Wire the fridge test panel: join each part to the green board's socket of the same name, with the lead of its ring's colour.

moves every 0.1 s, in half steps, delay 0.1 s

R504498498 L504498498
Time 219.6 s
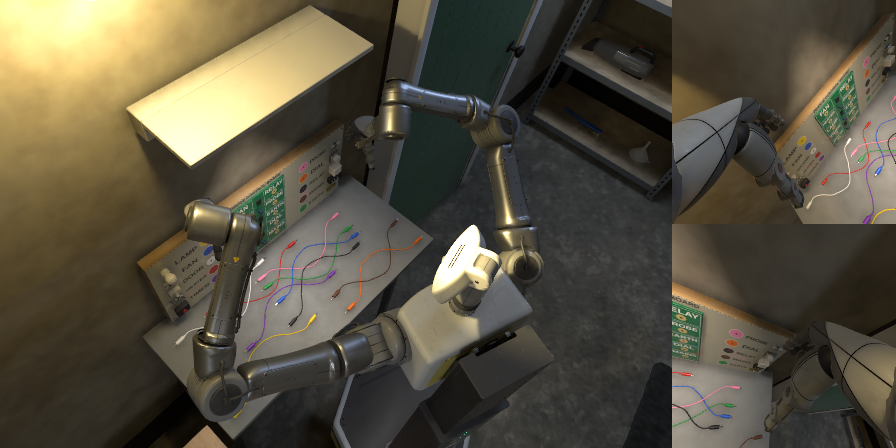C556 R534769488500600500455500589104t509490633i525612635m507613635r489613631e625744491 L444756406500600500545500411104t509510633i525388635m506387635r489387631e458765319

B496501505
B485505518
B471510535
R503492483 B458513549
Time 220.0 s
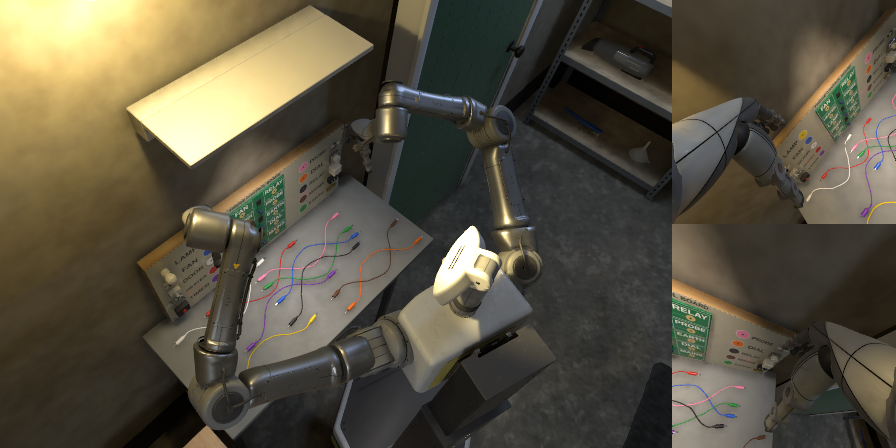C556 R530770483500600499452501588104t509490633i525612635m507613635r489613631e622744489 L443756398500600499548499412104t509510633i525388635m507387635r489387631e459765313

B449515560
B445516565
B446516565
B451514558
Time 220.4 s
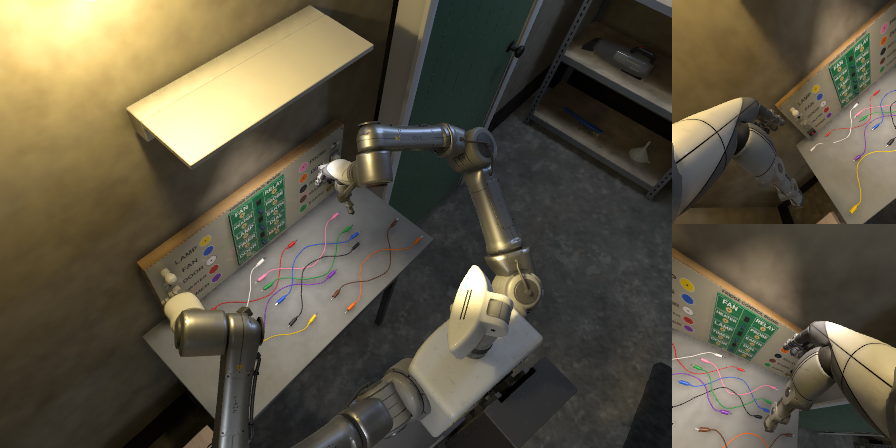C556 R515769442500600500437500577104t509490633i525612635m507613635r489613631e605743469 L445756343500600501563500423104t509510633i525388635m506387635r489387631e474766268

B460512548
B473508533
B488504516
hold
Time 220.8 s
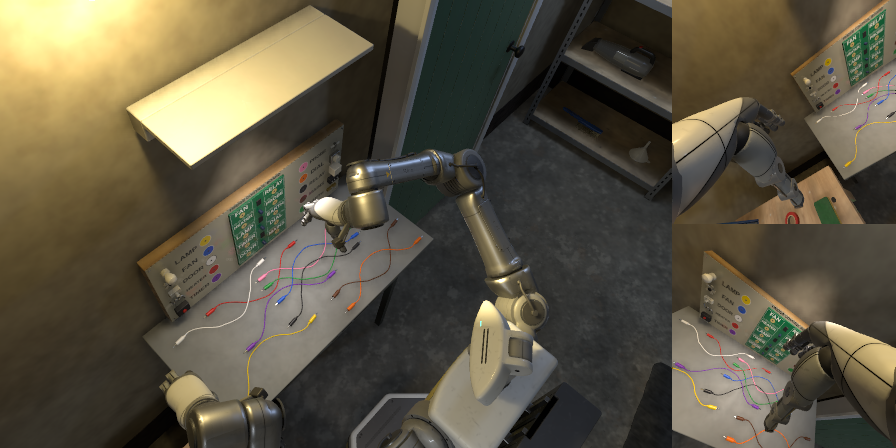C556 R509769415500600500427500569104t509490633i525612635m507613635r489613631e594744452 L453755308500600501573500431104t509510633i525388635m506387635r489387631e494764233

hold
hold
hold
hold
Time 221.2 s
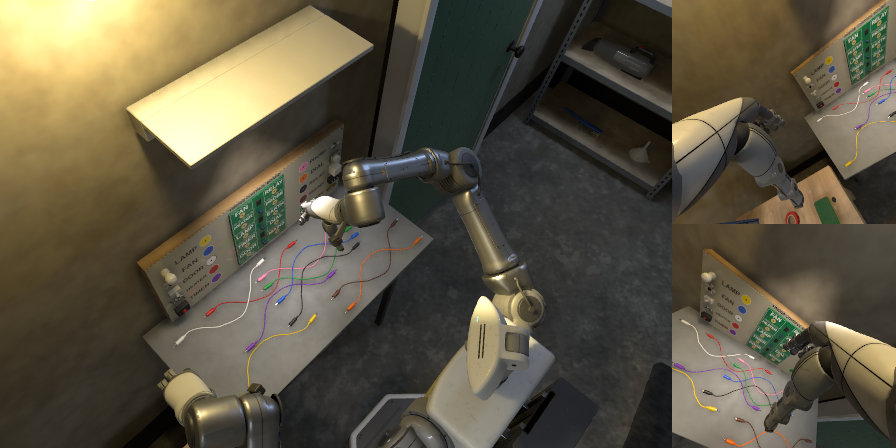C556 R508770418500600500427501569104t509490633i525612635m507613635r489613631e593744451 L452756310500600500573499431104t509510633i525388635m506387635r489387631e495765232

hold
hold
hold
R503496502 L503496502
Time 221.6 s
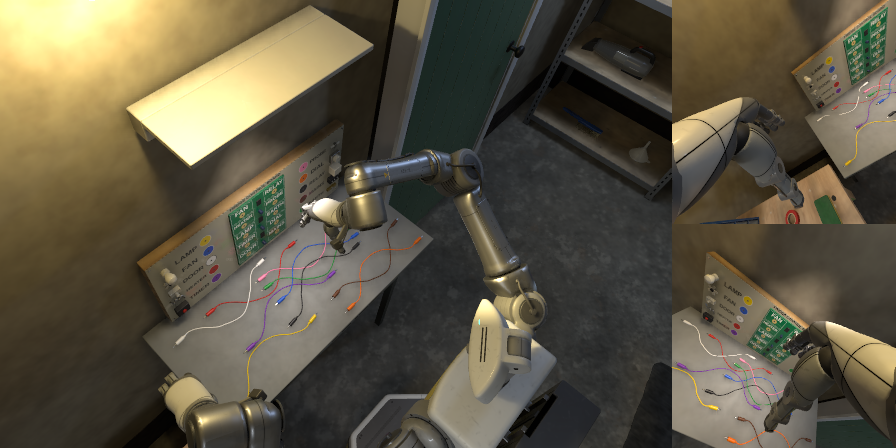C556 R509769416500600500427500569104t509490633i525612635m507613635r489613631e593744451 L452756309500600500573500431104t509510633i525388635m506387635r489387631e495765232

R504486498e497490498 L504488498e500490500
R505474496e497478498 L505474496e500478500
R504462498e497468498 L505462499e502462501
R504454500e497460498 L504452500e506450501
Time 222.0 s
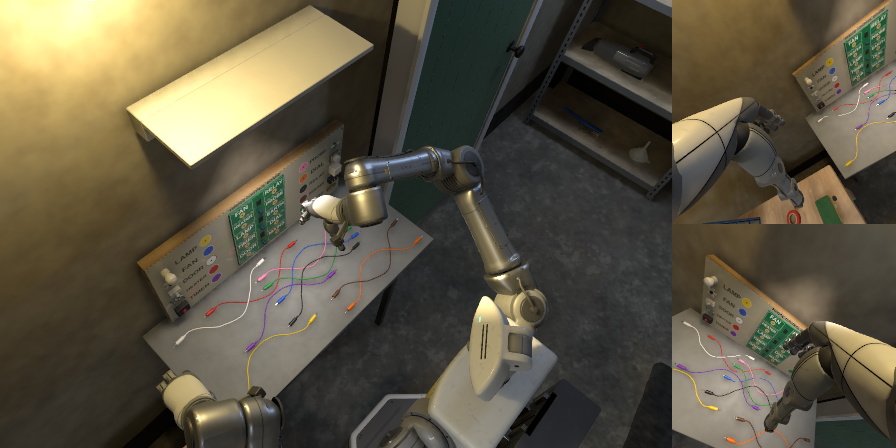C556 R509766416500600500427500569104t509490633i525612635m507613635r489613631e593741450 L452752309500600500573500431104t509510633i525388635m506387635r489387631e495763232

R504450500e497456498 L503448502e506446501
R504452500e497458498 L504450500e502450501
R504456500e496460500 L505454499e500456500
R503458499e497460501 L503458499e500458500
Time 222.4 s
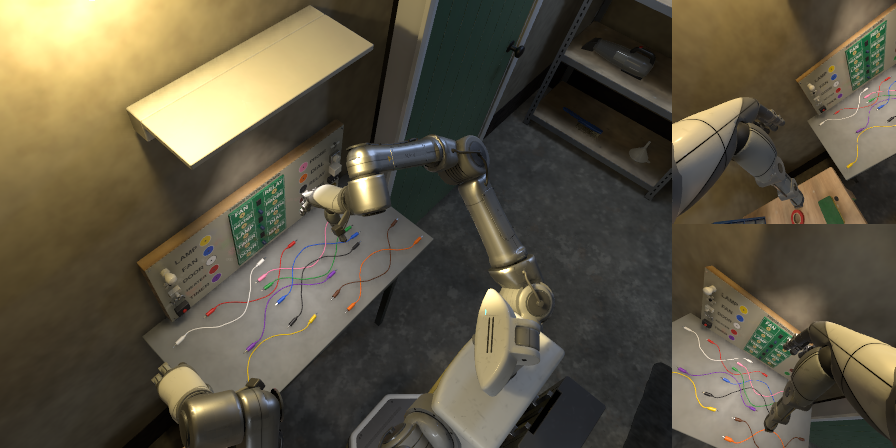C556 R509755416500600500427500569104t509490633i525612635m507613635r489613631e593732450 L452741309500600500573500431104t509510633i525388635m506387635r489387631e496752232

R503456499e497458498 L503456499e502456501
R504460500e497462501 L504458500e500460500
R504458500e497462501 L506458501e500458500
R504456500e496460500 L504458500e500458500
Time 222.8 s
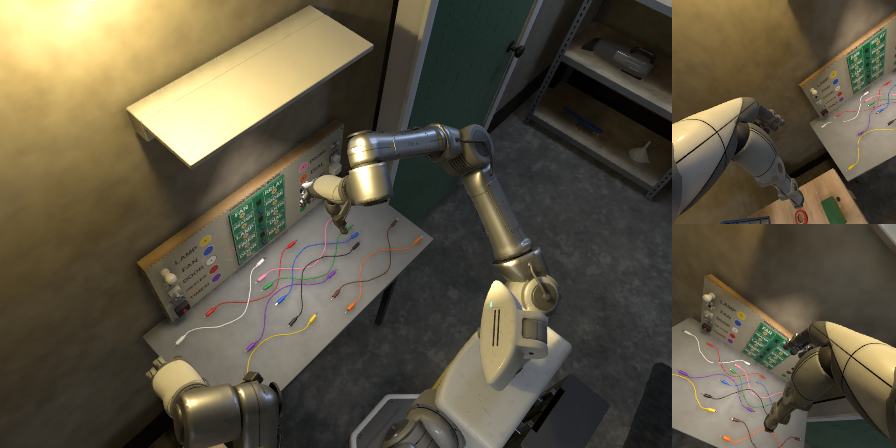C556 R509746416500600500427500569104t509490633i525612635m507613635r489613631e593722450 L452733309500600500573500431104t509510633i525388635m506387635r489387631e496743232

R504456500e497460498 L504456500e500456500
R504458500e497460498 L505456499e502456501
R504460500e497462501 L505460499e500460500
R504468500e496466502 L503468499e494470499
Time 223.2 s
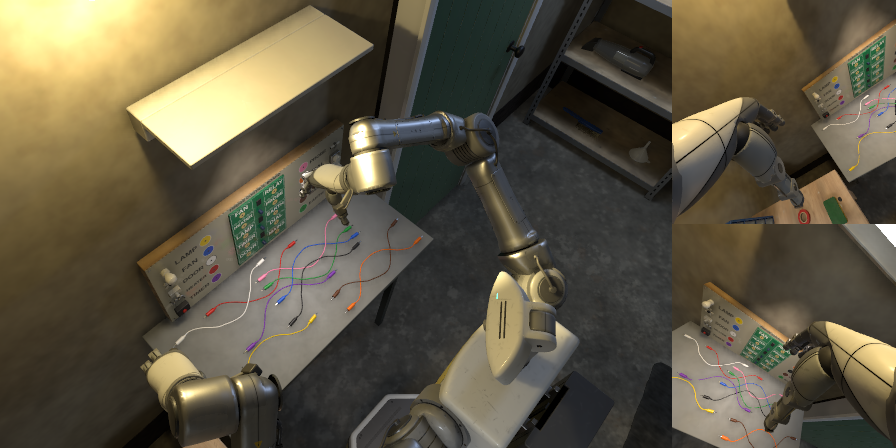C556 R509737416500600500427500569104t509490633i525612635m507613635r489613631e593713450 L452723309500600500573500431104t509510633i525388635m506387635r489387631e496734232

R504482500e496480502 L504480500e496482500
hold
hold
hold
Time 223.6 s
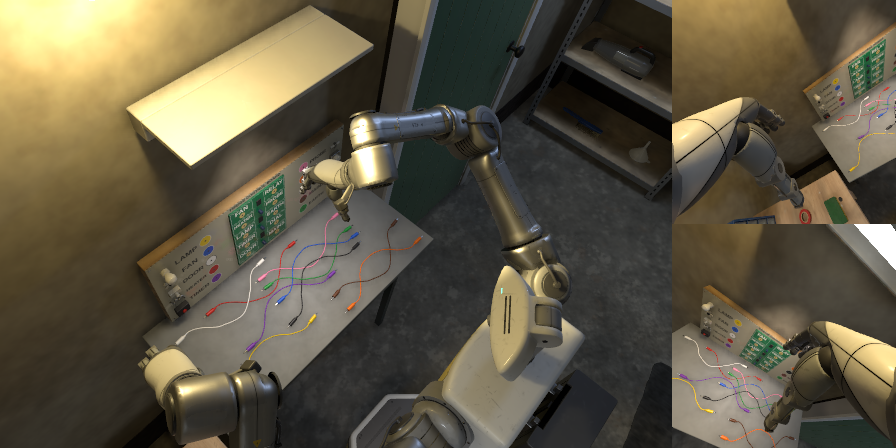C556 R509734416500600500427500569104t509490633i525612635m507613635r489613631e593708451 L452721309500600500573500431104t509510633i525388635m506387635r489387631e495730232

hold
hold
Lm500501500
Li497500500m499516499r500509501
Li494500500m498543486r499540495
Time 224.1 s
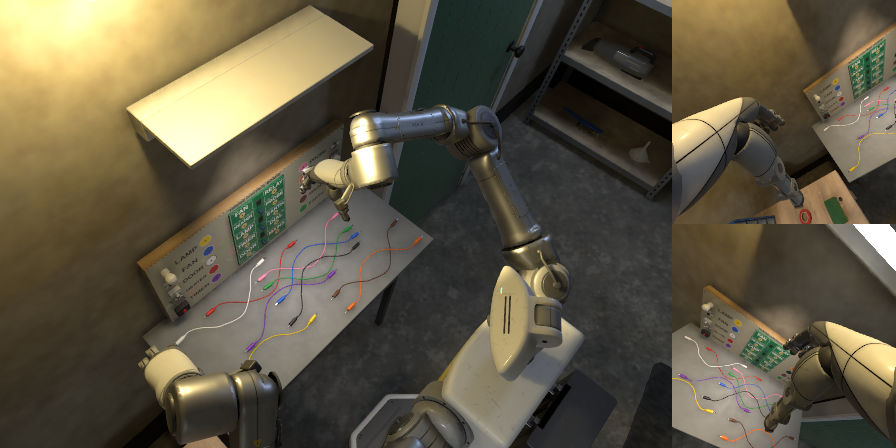C556 R509734416500600500427500569104t509490633i525612635m507613635r489613631e593708450 L452720309500600500573500431104t509510633i525388635m506388635r489387631e495730232

Li493500500m500558462r500566467
Li494500500m501546449r500556446
Lm502522461r502528451
hold
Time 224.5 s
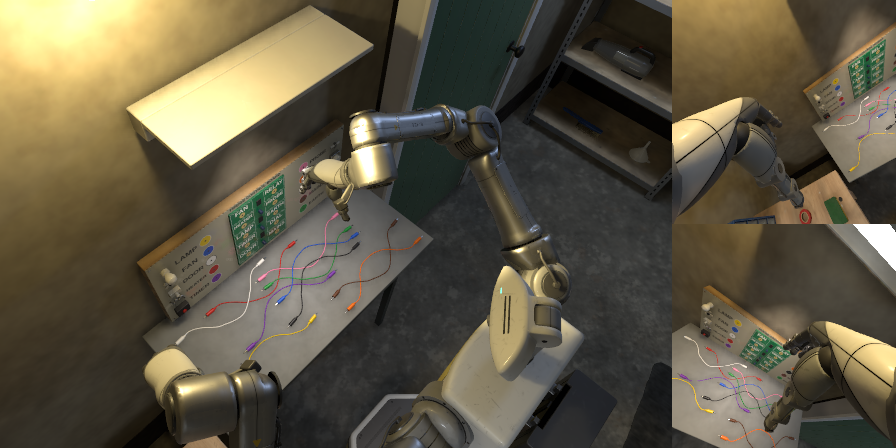C556 R509734416500600500427500569104t509490633i525612635m507613635r489613631e593708450 L452720309500600500573500431076t509510633i518388634m506448599r488452601e495730232

Lm500501495r501500490
Lm500500498r500499495
hold
hold
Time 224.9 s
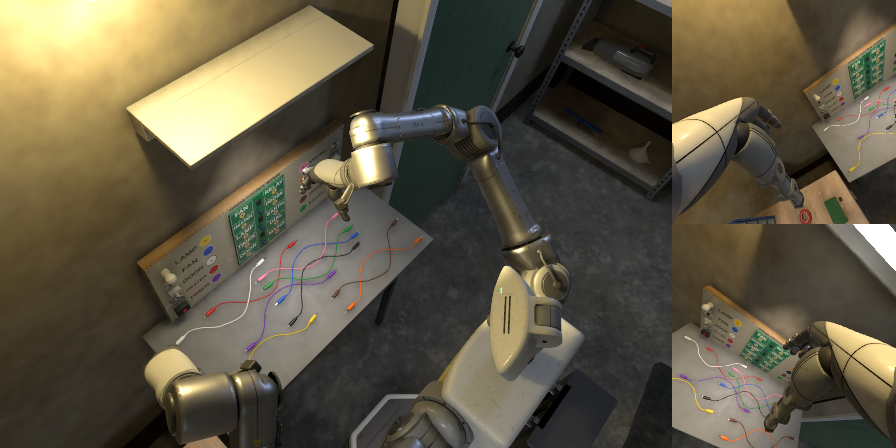C556 R509734416500600500427500569104t509490633i525612635m507613635r489613631e593708450 L452720309500600500573500431073t509510633i516388634m506453581r489457573e495730232

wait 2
Ri499500500m500497500
Ri497500500m499479497r499486501
Ri494500500m499449481r499458493
Ri493500499m500441454r500435464
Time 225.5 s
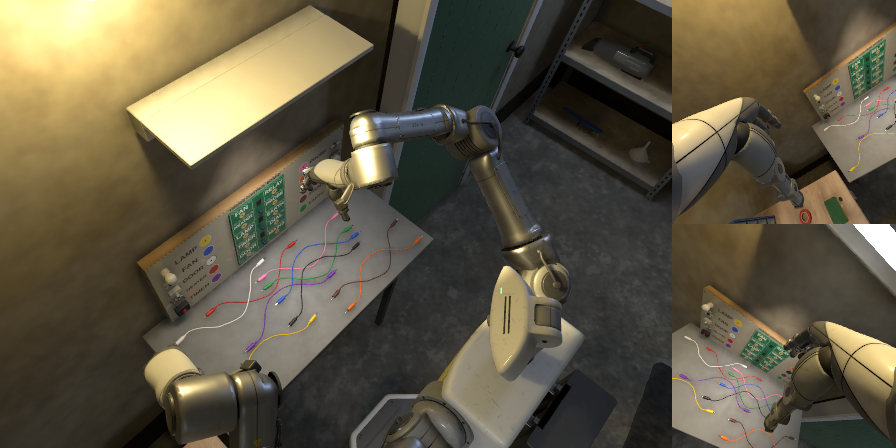C556 R509734416500600500427500569099t509490633i523612635m506599634r488605632e593708450 L452720309500600500573500431073t509510633i516388634m506453580r489456572e495730232

Rm501460451r501449445
Rm501485466r502474453
hold
Rm500499496r501499493
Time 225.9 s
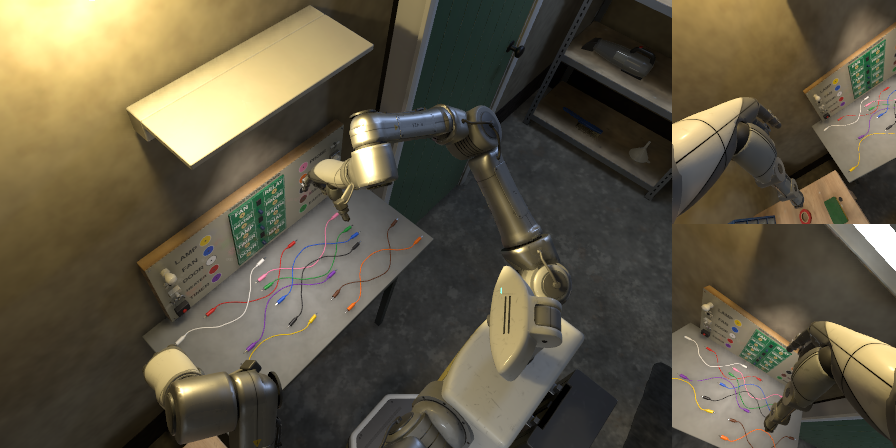C556 R509734416500600500427500569074t509490633i517612634m506547583r489543578e593708450 L452720309500600500573500431073t509510633i516388634m506453580r489456572e495730232

Rr500501495
hold
hold
hold
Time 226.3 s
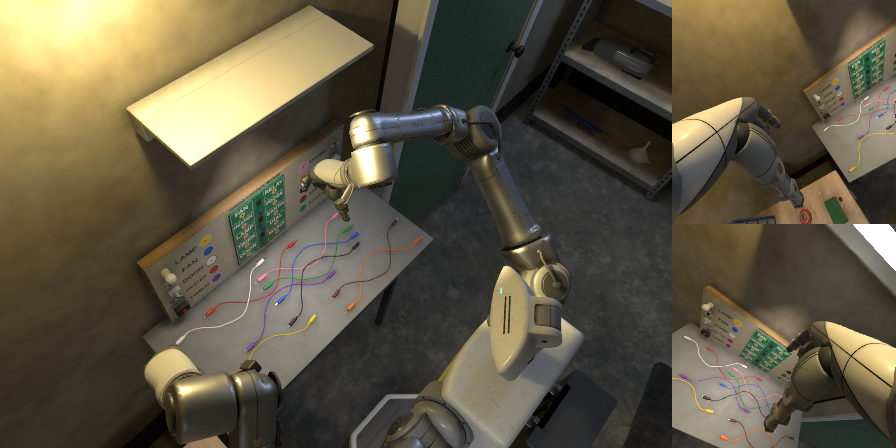C556 R509734416500600500427500569073t509490633i517612634m506547580r489544571e593708450 L452720309500600500573500431073t509510633i516388634m506453580r489456572e495730232

hold
R504500498
R502504492495498501500
R502510480485496502500
R505516468474494505500e502520515
R505520456462494505500e506526522
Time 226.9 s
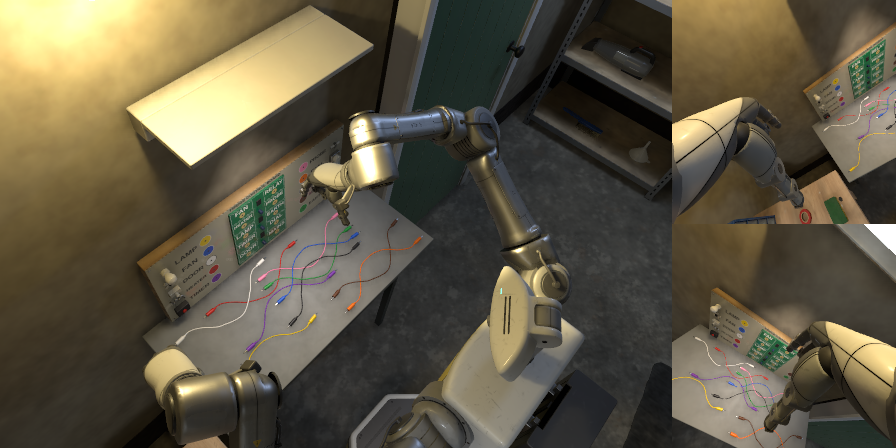C556 R508736413499600492426505567073t509490633i517612634m506547580r489544571e593710451 L452720309500600500573500431073t509510633i516388634m506453580r489456572e495730232

R511518443452494506500e505536526 L504498500
R515514432440494506500e508546530
R521502422430496505500e510554534
R528486419417500502500e513560536
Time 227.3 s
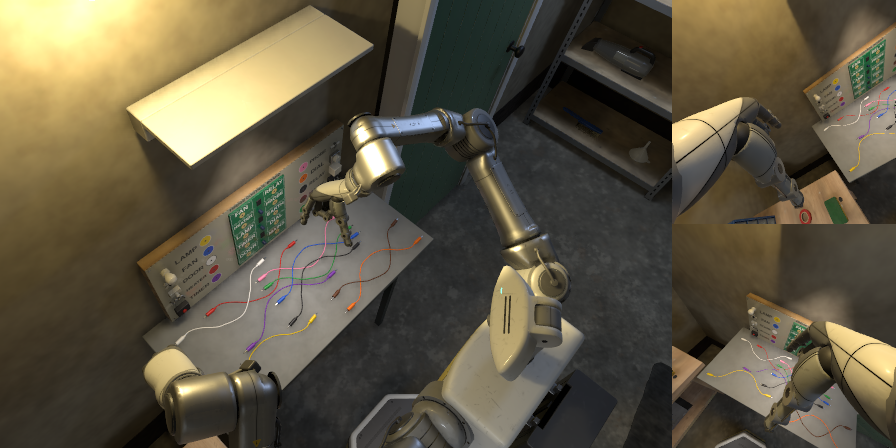C556 R510739398496590456423525558073t509490633i517612634m506547580r489544571e595717457 L452720309500600500573500431073t509510633i516388634m506453580r489456572e495730232

R536464421406502497500e519568539
R541440431396506491500e523574539
R543418451388512484500e528582540
R543396479380514475500e533588538
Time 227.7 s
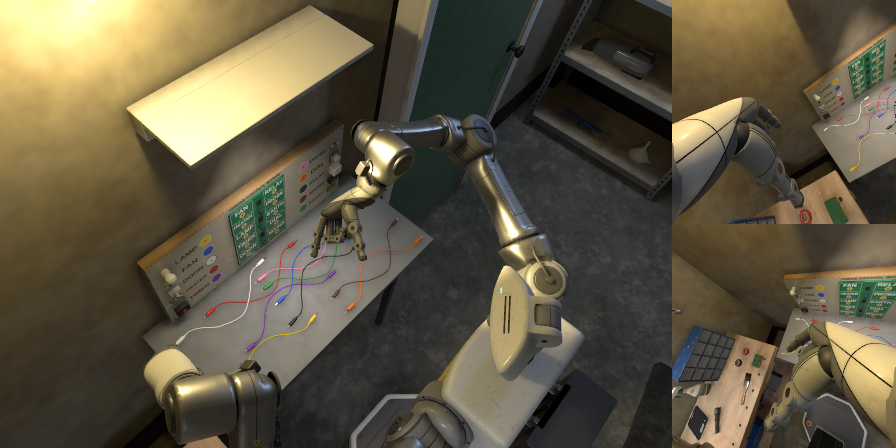C556 R517728380495540408426560530074t509490633i517612634m506547580r489544571e599730465 L452720309500600500573500431073t509510633i516388634m506453580r489456572e495730232

R536382514373516466500e537594536
R524380557370518457500e543596533
R513390599366518448500e551594528
R501414638365518441500e557598525
